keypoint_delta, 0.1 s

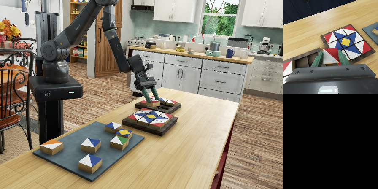R 84 336 1063, 45 72 -53, -75 -1 -66, 49. Base. Camera 422, 2 28 96, 100 -8 0

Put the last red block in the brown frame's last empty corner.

R533509522509501531544503528 B500500500
